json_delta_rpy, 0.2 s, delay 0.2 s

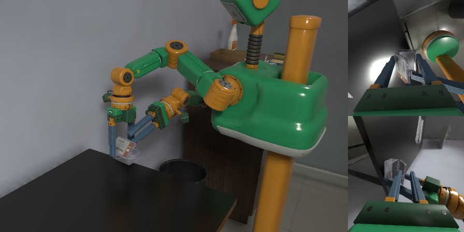R 278 315 88, 13 92 -37, 7 36 93, 23. L 311 329 38, -9 10 -99, -16 -98 -9, 59. Camera -305 1036 519, 49 -79 -36, -84 -54 6

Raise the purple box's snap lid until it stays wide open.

{"right": {"position": {"x": 0.0, "y": -1.1, "z": -3.3}, "grip": 0.28}, "left": {"position": {"x": 0.0, "y": -0.1, "z": 0.0}, "rotation": {"roll": 0.3, "pitch": -0.2, "yaw": 0.0}, "grip": 0.71}}
